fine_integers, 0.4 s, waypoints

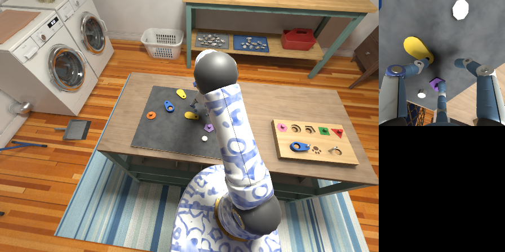R 546 149 71, 0 0 -100, 13 -99 0, 59, tips 0 -38 146, 32 19 146, -32 19 146. Base. Camera 8 159 777, 52 6 -85, 12 -99 0
54628,14888,7108,-31348,-2007,-53,5903,0,-3777,14633,3237,1862,14619,-3245,1866,14634,0,0,0

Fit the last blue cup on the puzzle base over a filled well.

55684,25131,6391,-31270,-2000,-72,5900,0,-3723,14628,3185,1846,14612,-3192,1842,14628,2,-10,0
